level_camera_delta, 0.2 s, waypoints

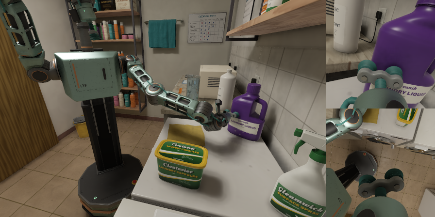R -242 -23 583, 20 98 3, 22 -2 -97, 40. L 365 341 713, 75 5 66, 66 -2 -75, 40. Camera 466, 0 40 92, 100 1 0

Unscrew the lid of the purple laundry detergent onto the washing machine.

R500500500 L519501515503500497460
